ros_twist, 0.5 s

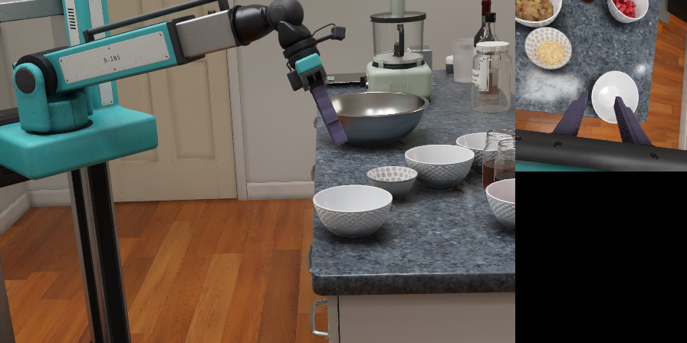R 735 266 168, 45 6 -89, 70 -65 30, 50. Camera 1770 -790 573, -74 60 -30, 65 76 -6

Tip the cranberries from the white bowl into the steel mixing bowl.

twist: {linear: {x: -0.001, y: 0.000, z: 0.029}, angular: {x: 0.00, y: 0.00, z: 0.00}}
gripper: {position: 0.050}
